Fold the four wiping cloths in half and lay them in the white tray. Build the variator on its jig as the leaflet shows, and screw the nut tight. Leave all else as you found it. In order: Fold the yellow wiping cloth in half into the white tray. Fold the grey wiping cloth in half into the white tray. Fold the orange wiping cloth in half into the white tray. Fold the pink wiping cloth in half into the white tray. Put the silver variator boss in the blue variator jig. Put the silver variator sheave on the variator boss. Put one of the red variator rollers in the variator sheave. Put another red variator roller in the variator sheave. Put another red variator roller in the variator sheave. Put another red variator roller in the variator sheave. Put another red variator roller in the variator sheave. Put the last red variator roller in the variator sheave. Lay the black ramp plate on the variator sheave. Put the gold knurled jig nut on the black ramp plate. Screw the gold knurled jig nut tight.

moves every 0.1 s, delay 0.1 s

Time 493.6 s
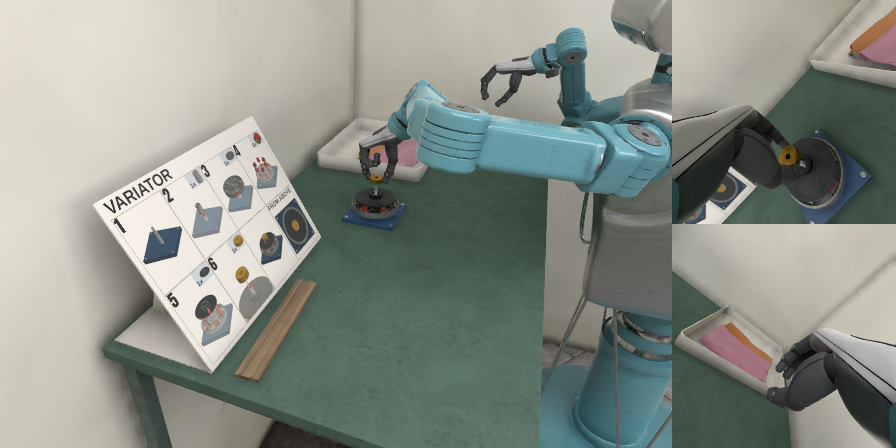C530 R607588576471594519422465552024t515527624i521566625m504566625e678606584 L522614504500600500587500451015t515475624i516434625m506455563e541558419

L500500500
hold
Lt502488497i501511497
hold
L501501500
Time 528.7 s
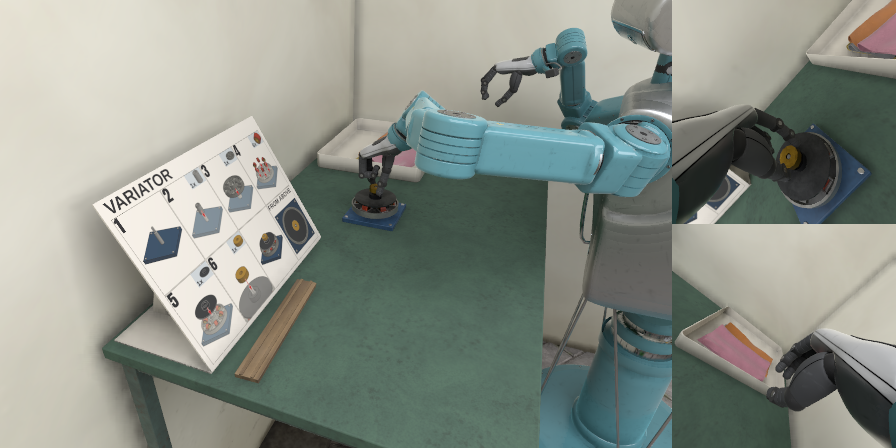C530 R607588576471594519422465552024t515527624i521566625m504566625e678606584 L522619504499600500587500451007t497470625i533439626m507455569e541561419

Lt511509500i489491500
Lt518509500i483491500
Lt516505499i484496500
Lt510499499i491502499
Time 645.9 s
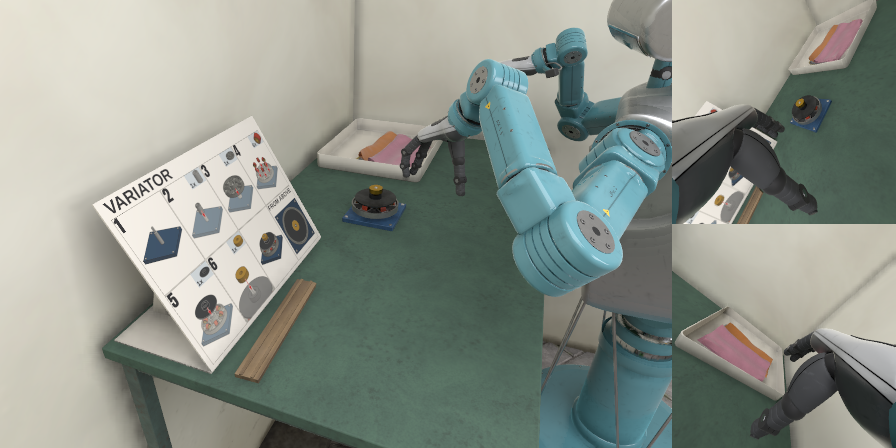C530 R607588576471594519422465552096t515488623i521606624m504606626e675606584 L545592454500600500565500424096t515512623i521396625m504394625e567577371

hold
hold
R500500499
hold
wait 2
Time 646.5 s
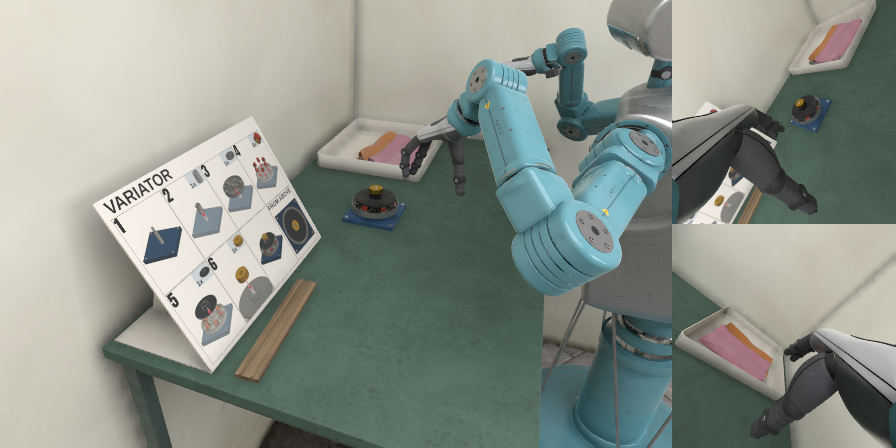C530 R607588576471594519422465552096t515488623i521606624m504606626e675606584 L545592454500600500565500424096t515512623i521396625m504394625e567577371

hold
hold
hold
hold
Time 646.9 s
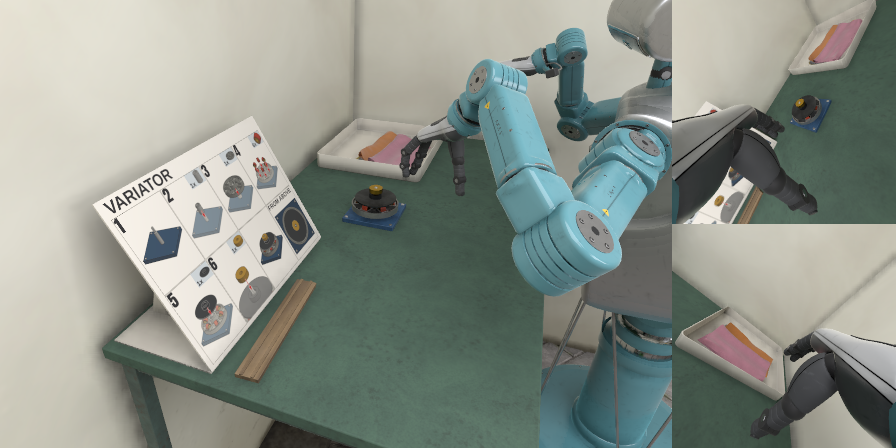C530 R607588576471594519422465552096t515488623i521606624m504606626e675606584 L545592454500600500565500424096t515512623i521396625m504394625e567577371

hold
hold
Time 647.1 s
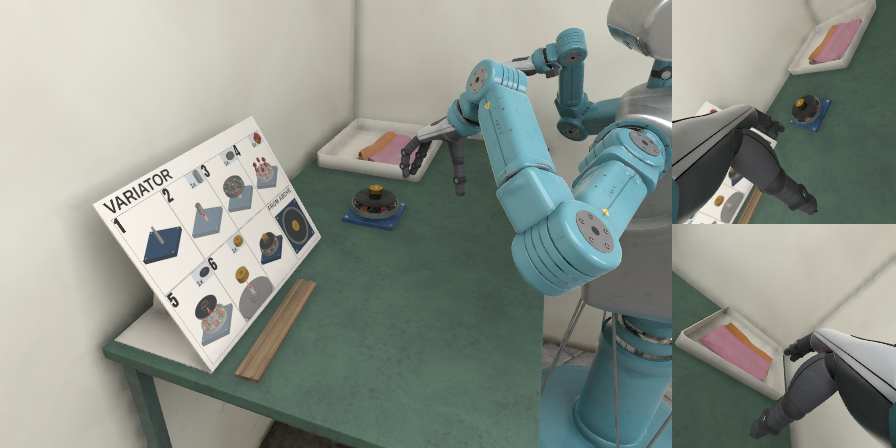C530 R607588576471594519422465552096t515488623i521606624m504606626e675606584 L545592454500600500565500424096t515512623i521396625m504394625e567577371

hold
hold
hold
hold
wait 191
done
